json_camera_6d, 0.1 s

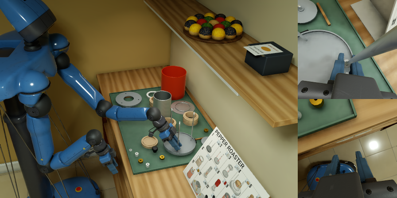R -173 351 1528, 37 77 52, 10 52 -85, 38. L 155 253 1608, 59 78 22, -39 50 -77, 17. Base. Camera 1156, 1 -84 -55
{"right": {"position": [-0.173, 0.351, 1.528], "rotation": [0.922, -0.371, -0.112, 0.105, 0.517, -0.849], "gripper": 0.038}, "left": {"position": [0.155, 0.253, 1.608], "rotation": [0.713, -0.370, -0.596, -0.386, 0.502, -0.774], "gripper": 0.017}, "base": [0.000, 0.000, 0.000]}

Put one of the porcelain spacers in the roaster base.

{"right": {"position": [-0.174, 0.351, 1.528], "rotation": [0.922, -0.371, -0.112, 0.105, 0.517, -0.849], "gripper": 0.038}, "left": {"position": [0.155, 0.261, 1.613], "rotation": [0.712, -0.371, -0.596, -0.386, 0.502, -0.774], "gripper": 0.028}, "base": [0.000, 0.000, 0.000]}
